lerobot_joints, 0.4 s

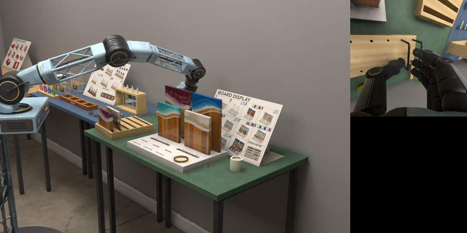R joints -1 68 34 51 -5 74 -106, 865 325 126, -26 39 -88, -50 73 47, 16, tips 0 -21 176, 30 19 178, 0 19 178, -30 18 178. Torso joints 527. Base. Camera 595 -2060 812, 10 95 -29, 99 -10 0
{"j1.pos": -0.5, "j2.pos": 68.0, "j3.pos": 34.2, "j4.pos": 50.7, "j5.pos": -4.9, "j6.pos": 74.3, "j7.pos": -105.5, "grip.pos": 11, "thumb_x.pos": 0.0, "thumb_y.pos": -21.1, "thumb_z.pos": 175.9, "index_x.pos": 30.3, "index_y.pos": 18.6, "index_z.pos": 177.8, "middle_x.pos": 0.0, "middle_y.pos": 18.6, "middle_z.pos": 178.3, "ring_x.pos": -30.3, "ring_y.pos": 18.5, "ring_z.pos": 178.2, "t1.pos": 527.2, "forward.pos": 0.0, "left.pos": 0.0, "turn_left.pos": 0.0}

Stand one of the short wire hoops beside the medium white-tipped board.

{"j1.pos": -0.7, "j2.pos": 68.5, "j3.pos": 34.1, "j4.pos": 52.2, "j5.pos": -5.0, "j6.pos": 72.3, "j7.pos": -105.4, "grip.pos": 11, "thumb_x.pos": 0.0, "thumb_y.pos": -21.7, "thumb_z.pos": 175.6, "index_x.pos": 30.3, "index_y.pos": 18.9, "index_z.pos": 177.6, "middle_x.pos": 0.0, "middle_y.pos": 18.1, "middle_z.pos": 177.4, "ring_x.pos": -30.3, "ring_y.pos": 18.6, "ring_z.pos": 177.4, "t1.pos": 527.3, "forward.pos": 0.0, "left.pos": 0.0, "turn_left.pos": 0.0}
